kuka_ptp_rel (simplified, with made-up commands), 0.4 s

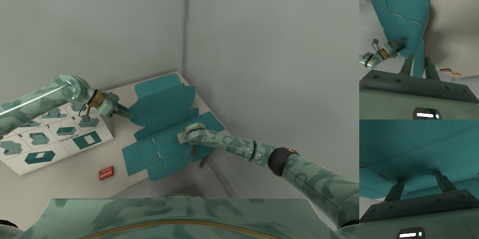R joints 41 22 -74 100 43 -85 77, 441 -28 18, 44 18 -88, -37 93 1, 80. L joints 59 63 -63 106 118 -71 -7, 458 222 190, 12 -59 -80, 87 45 -20, 30. Torso joints 364. Base. Head 0 54. Camera 127 1 610, 58 0 -81, 0 -100 0

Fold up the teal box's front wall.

R: GRIP(80.0)
L: PTP_REL {A1 3.33, A2 3.25, A3 2.03, A4 -2.43, A5 8.90, A6 -6.73, A7 -1.48}
